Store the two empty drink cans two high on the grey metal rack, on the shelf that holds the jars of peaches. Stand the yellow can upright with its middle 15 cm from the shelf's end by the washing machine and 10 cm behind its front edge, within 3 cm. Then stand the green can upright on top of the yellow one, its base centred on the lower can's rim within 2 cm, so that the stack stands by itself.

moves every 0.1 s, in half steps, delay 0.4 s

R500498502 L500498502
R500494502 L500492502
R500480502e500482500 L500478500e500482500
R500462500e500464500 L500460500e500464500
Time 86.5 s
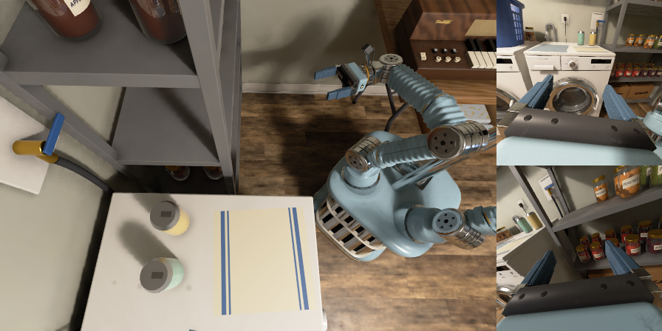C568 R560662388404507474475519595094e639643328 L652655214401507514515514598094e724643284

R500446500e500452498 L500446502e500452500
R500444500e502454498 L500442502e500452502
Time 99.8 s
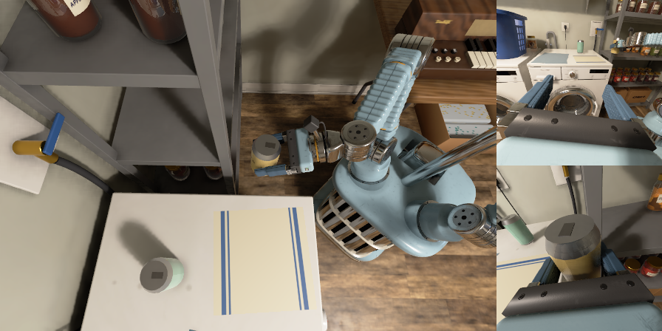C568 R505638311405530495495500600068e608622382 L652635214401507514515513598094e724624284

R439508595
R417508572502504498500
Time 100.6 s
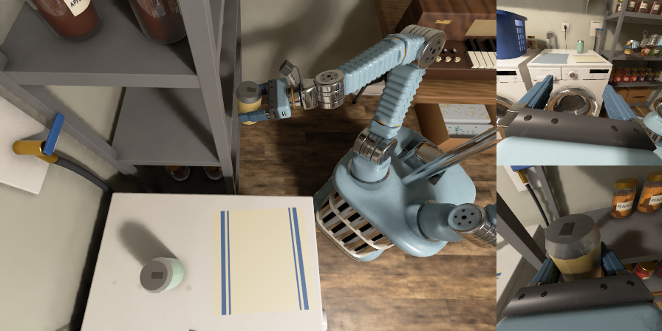C568 R492641352405532501501500600068e616626392 L652635214401507514515514598094e724624284

R426502500
R446500498
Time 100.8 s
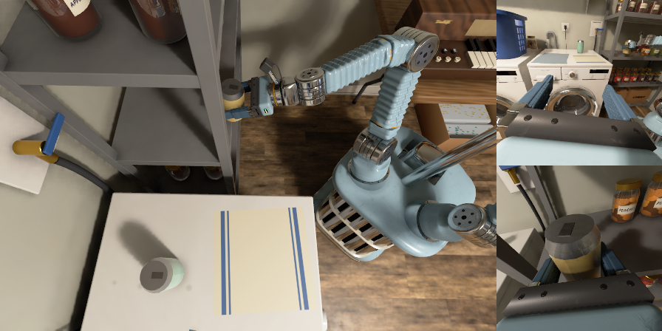C568 R483642354405532501501500600068e609624387 L652635214401507514515514598094e724624284

R460498499
R480498500
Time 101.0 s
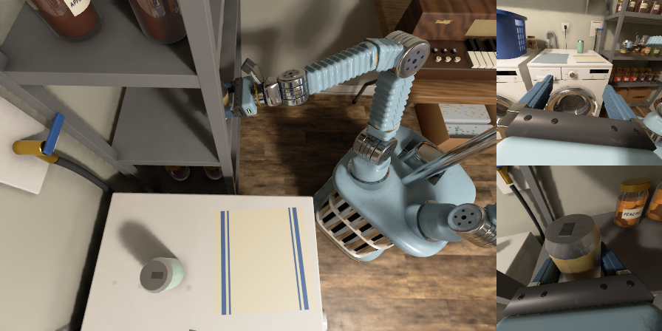C568 R470643354405532501501500600068e601623381 L652635214401507514515514598094e724624284

hold
hold
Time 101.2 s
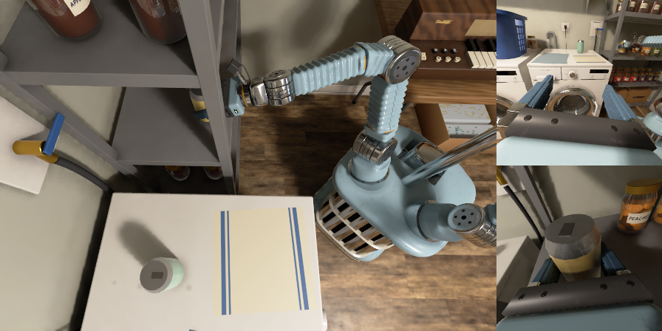C568 R464644355405532501501500600068e595624377 L652635214401507514515514598094e724624284

hold
hold
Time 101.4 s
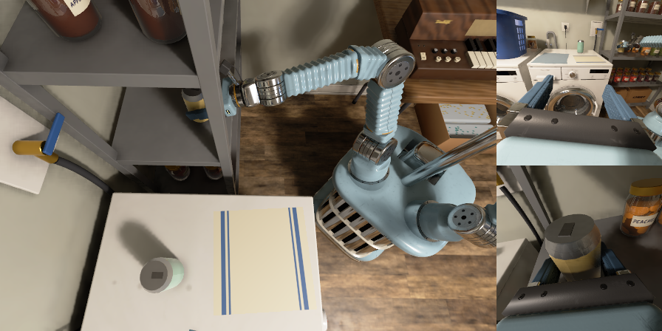C568 R458644354405532501501500600068e591624374 L652635214401507514515514598094e724624284

hold
R502500500498500502500
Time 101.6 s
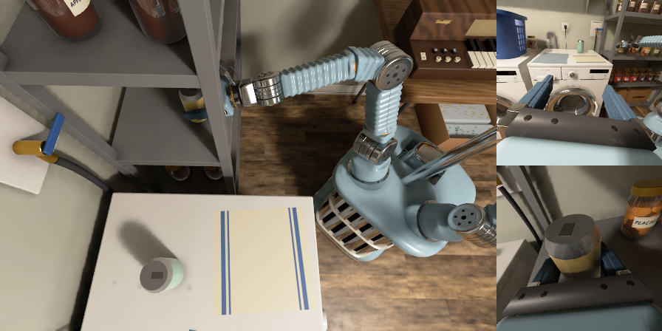C568 R457645355405532501501500600068e591624373 L652635214401507514515514598094e724624284

R502504500
R502508500
R500508500
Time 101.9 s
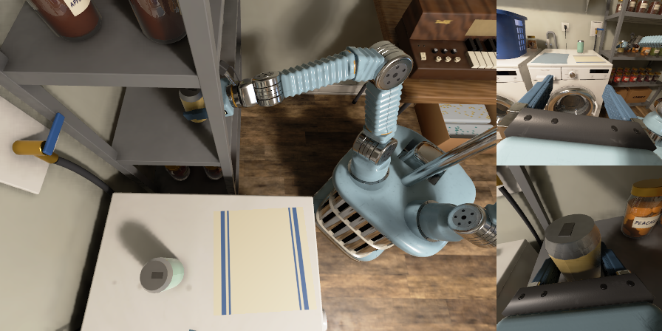C568 R457644354405532501501500600068e591624373 L652635214401507514515514598094e724624284

R500510500
R502508500
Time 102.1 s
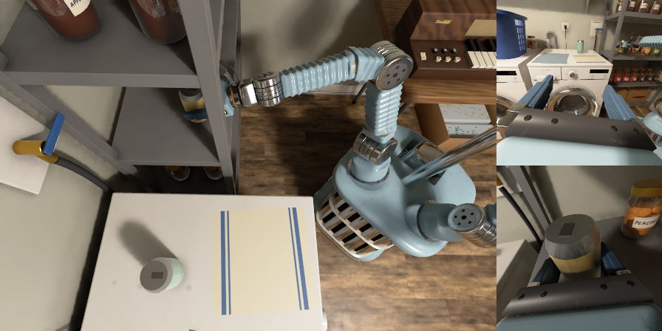C568 R457645354405531501501500600068e591624373 L652635214401507514515514598094e724624284

R502508502
R502508502
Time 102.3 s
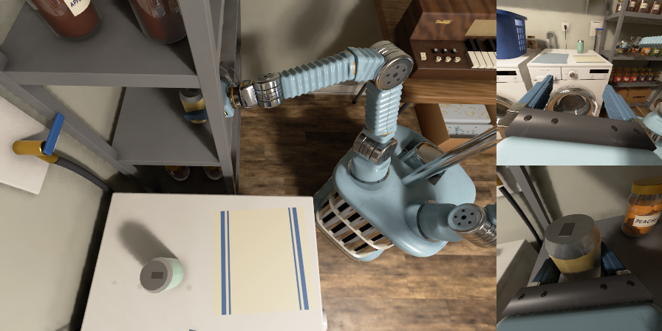C568 R457646354405531501501500600068e591624373 L652635214401507514515514598094e724624284

R502510502
R502510500
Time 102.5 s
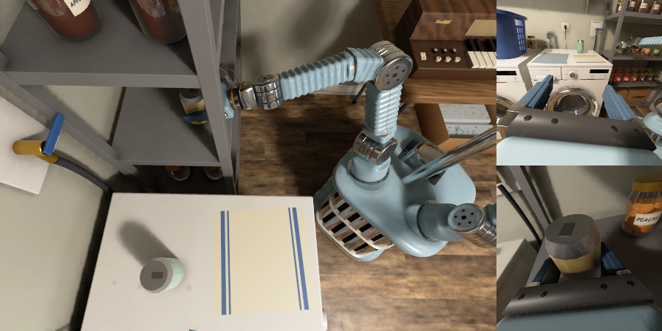C568 R457647354405531501501500600068e590624373 L652635214401507514515514598094e724624284

R502508502
R502496502
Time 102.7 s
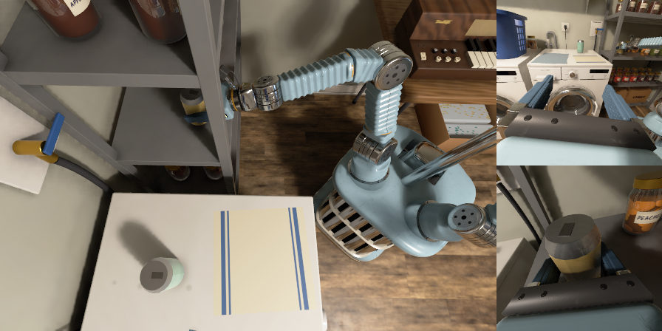C568 R457648354405531501501500600068e590624373 L652635214401507514515514598094e724624284

hold
hold
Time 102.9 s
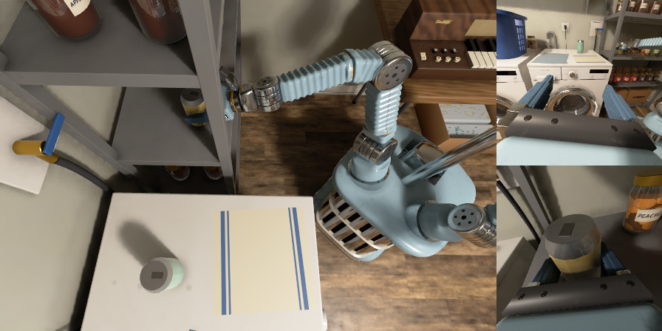C568 R457649354405531501501501600068e590624373 L652635214401507514515514598094e724624284

hold
hold
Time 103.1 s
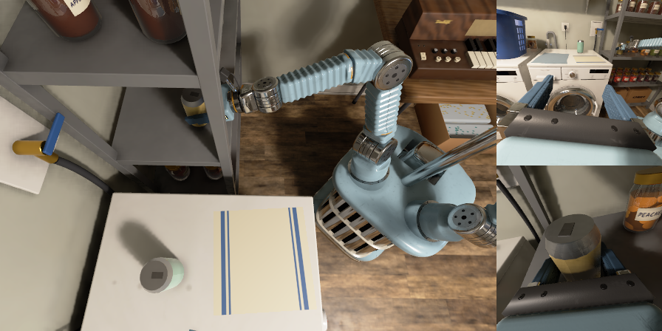C568 R457650354405530501501500600068e590624373 L652635214401507514515514598094e724624284

hold
R502496500500500500526
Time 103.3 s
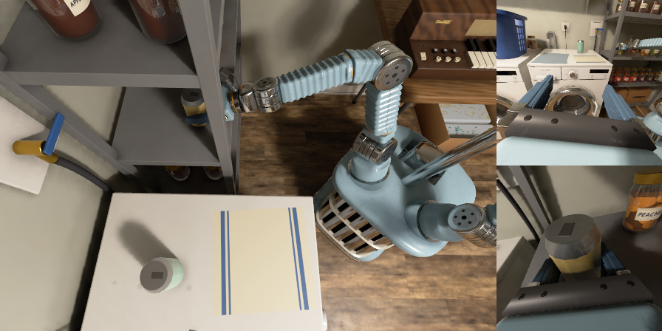C568 R457650354405531501501500600068e590624373 L652635214401507514515514598094e724624284

hold
hold
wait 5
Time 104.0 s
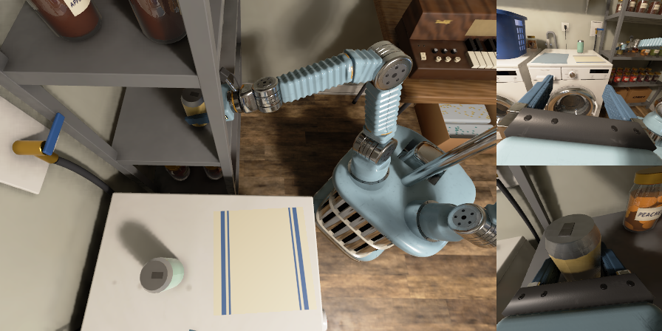C568 R457650354405531501501500600068e590624373 L652635214401507514515514598094e724624284

hold
hold
